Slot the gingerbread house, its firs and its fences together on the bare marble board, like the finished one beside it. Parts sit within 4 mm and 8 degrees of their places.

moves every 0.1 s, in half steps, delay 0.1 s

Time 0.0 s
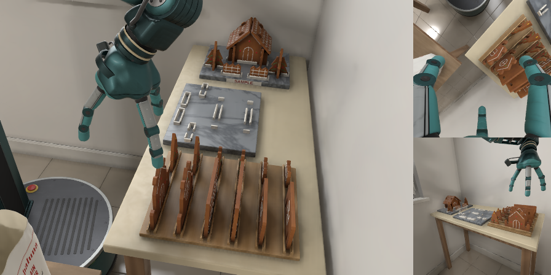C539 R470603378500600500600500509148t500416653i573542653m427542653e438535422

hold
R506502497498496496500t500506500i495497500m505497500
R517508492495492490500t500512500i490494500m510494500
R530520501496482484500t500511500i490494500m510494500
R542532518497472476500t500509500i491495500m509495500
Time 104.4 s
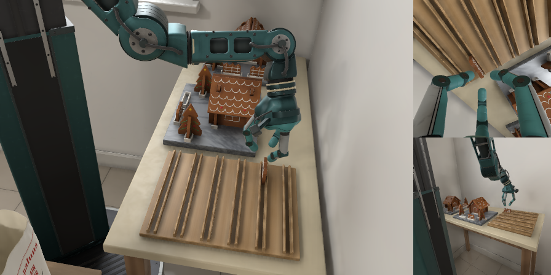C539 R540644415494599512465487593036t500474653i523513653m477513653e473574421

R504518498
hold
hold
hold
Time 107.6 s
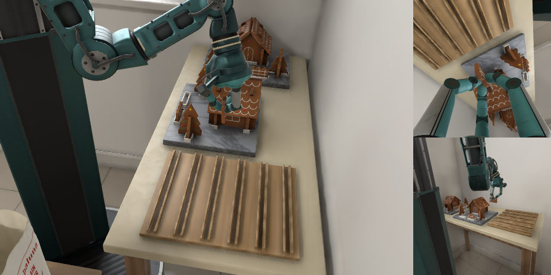C539 R513624438505597523460481590004t500492650i513507653m493504649e443589424

R449506622510498497500
R465518628
R478526631502500504500
R482536631499500506500
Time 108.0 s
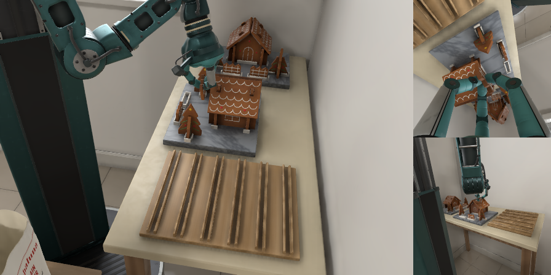C539 R501625465509595528458478588004t500492650i513507653m493504649e438590432

R481546627495500509500
R476558613489502513500
R472566594484504516500
R470566558481506514500
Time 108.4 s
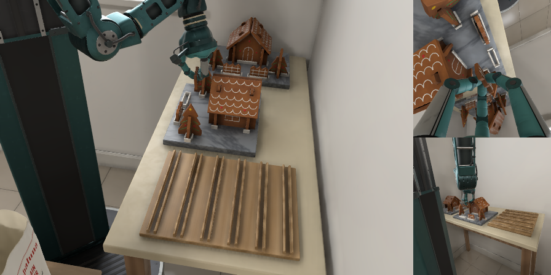C539 R497634487503597524460479589004t500492650i513507653m493504649e443586443

R472558523485506512500
R478542498489506509500
R487526491493504507500
R493514493
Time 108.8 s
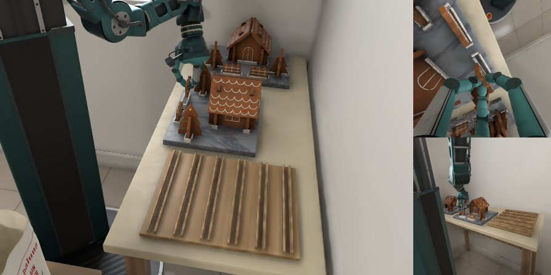C539 R492646494495599513465486593004t500492650i513507653m493504649e447581452

hold
hold
hold
R500506500
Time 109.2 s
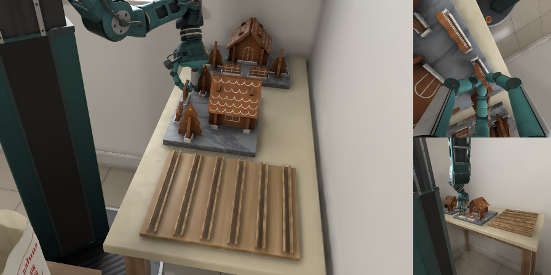C539 R491648493494599511466487593004t500492650i513507653m493504649e447581452

R500514498
R500516500
R500514500
R500512500
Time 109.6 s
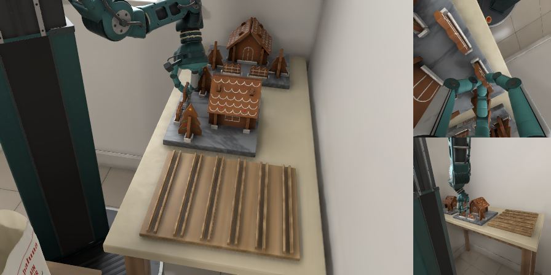C539 R491650493494599511466487593004t500492650i513507653m493504649e447581452

R500512500
R500510500
R500508500
hold
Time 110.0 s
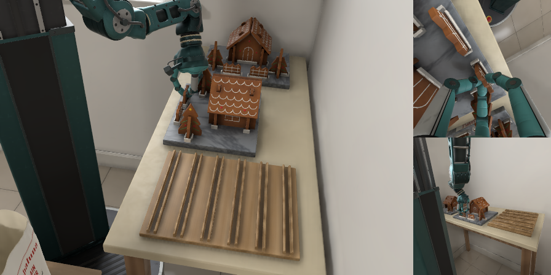C539 R491653493494599511466487593004t500492650i513507653m493504649e447580453

hold
R500500500m514492490
Rt500505496i485491490m508496494
Rt500492501i499499497m494503501
Rt500483502i509505500m485509503
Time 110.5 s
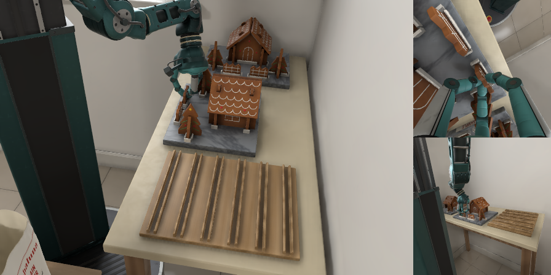C539 R491653493494599511466487593006t500491650i514508652m493504649e447580453

R500496500t500482503i510506501m483510504
R500490500t500486502i510506501m486508503
R500480498t500495500i504502500m495503501
R500468496t500499500
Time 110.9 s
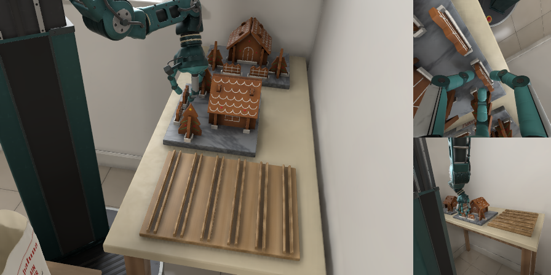C539 R491651493494599511466487593038t500472653i523513652m476514653e447581453

R502456498502500500500t500502500
R502454500504498500500
R500466496502500500500t500501500
R497482494498502502500
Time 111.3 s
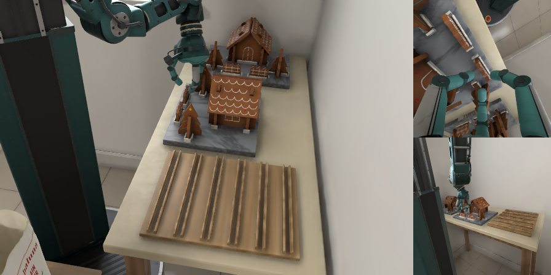C539 R491642493494599513466486593037t500474653i523513652m477514653e446582451

R498494496
hold
hold
hold
hold
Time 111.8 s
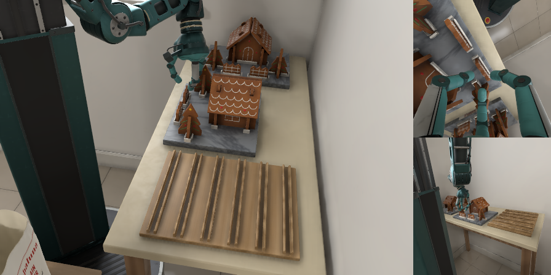C539 R490642492493599512467486593037t500474653i523513652m477514652e446582451

R500496500
R500484500e498484500
R500466500e498466500
R500452500e498454500
R498444498e500454500
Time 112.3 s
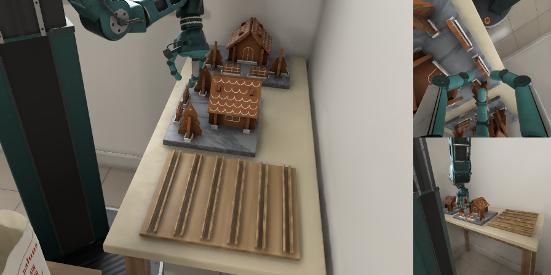C539 R491638492493599512467486593037t500474653i523513652m477514652e446579451

R500446498e500454500
R500454500e500454500
R500456500e500454500
R500460500e500454500
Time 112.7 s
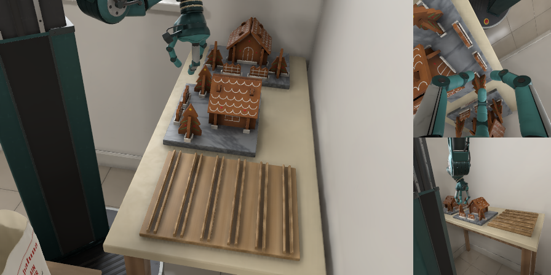C539 R490627492493599512467486593037t500474653i523513652m477514652e446569451

R500472500e500460500
hold
hold
hold
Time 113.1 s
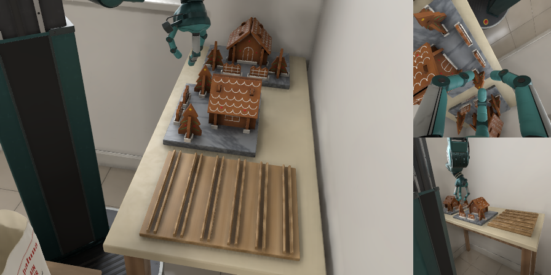C539 R490622492494599512467486593037t500474653i523513652m477514652e446561451

hold
hold
hold
hold
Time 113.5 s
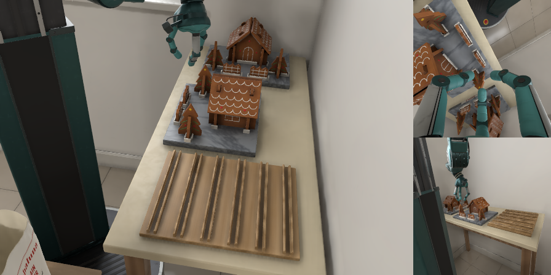C539 R490622492493599512467486593037t500474653i523513652m477514652e446562451

hold
R500500500
hold
hold
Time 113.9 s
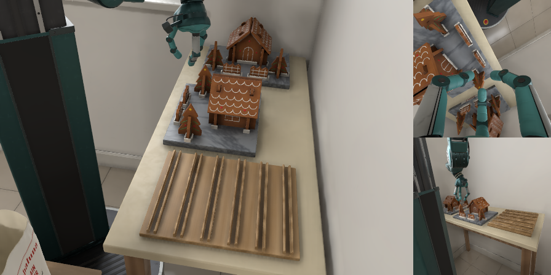C539 R490622492493599512467486593037t500474653i523513652m477514652e446562451

done
